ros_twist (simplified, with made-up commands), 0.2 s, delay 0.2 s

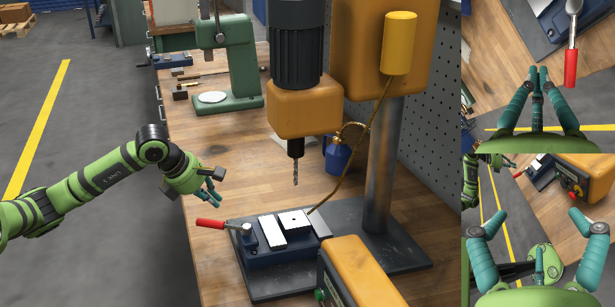R 454 -72 256, 17 87 -46, 98 -20 0, 102. L 471 516 121, 53 17 -83, -13 -95 -27, 6. Camera 371 -347 724, 15 86 -48, 98 -20 -6

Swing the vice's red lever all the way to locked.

right_twist: {linear: {x: 0.000, y: 0.000, z: 0.000}, angular: {x: 0.00, y: 0.00, z: 0.00}}
right_gripper: {position: 0.102}
left_twist: {linear: {x: -0.055, y: -0.093, z: -0.031}, angular: {x: 0.00, y: 0.00, z: 0.00}}
left_gripper: {position: 0.000}
